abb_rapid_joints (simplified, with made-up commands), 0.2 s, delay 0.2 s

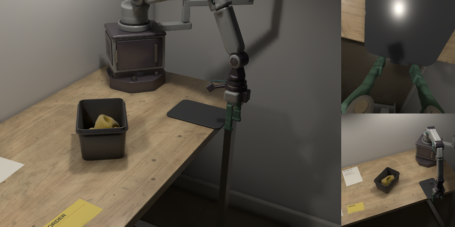R joints -29 71 81 0 29 164, 414 231 866, -1 0 -100, -70 71 1, 60. Camera 1614 -361 1585, -84 27 -47, 29 96 2
MoveAbsJ [-29.1,70.9,81.0,0.3,28.8,164.3], v10, fine, tool0;
g_MoveTo 59.7;

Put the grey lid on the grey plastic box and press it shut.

MoveAbsJ [-28.9,70.4,82.6,0.3,27.6,164.1], v40, fine, tool0;
